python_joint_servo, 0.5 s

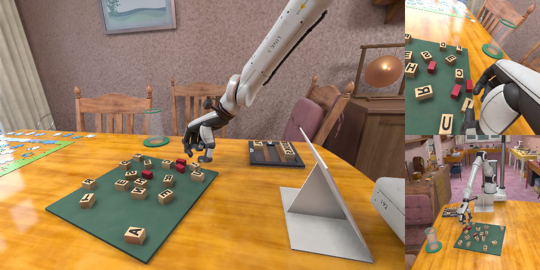R joints 29 29 112 81 9 -68, 654 -245 48, 15 23 -96, 80 -61 -2, 21, tips 24 37 155, 24 97 157, 9 62 106, -14 57 94, -30 56 84. Torso joints 578. Base. Camera 471 361 376, 23 -91 -35, -97 -23 -4
arm.servo_j([0.503, 0.512, 1.947, 1.408, 0.151, -1.195])
arm.gripper.move(0.021)
arm.move_thumb(0.024, 0.037, 0.155)
arm.move_index(0.024, 0.097, 0.157)
arm.move_middle(0.009, 0.062, 0.106)
arm.move_ring(-0.014, 0.057, 0.094)
arm.move_little(-0.030, 0.056, 0.084)
torso.move(0.578)
base.move(0.000, 0.000, 0.000)

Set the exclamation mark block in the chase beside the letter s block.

arm.servo_j([0.494, 0.541, 1.937, 1.664, 0.140, -1.434])
arm.move_thumb(0.024, 0.036, 0.155)
arm.move_middle(0.008, 0.062, 0.105)
arm.move_ring(-0.015, 0.057, 0.093)
arm.move_little(-0.030, 0.055, 0.084)
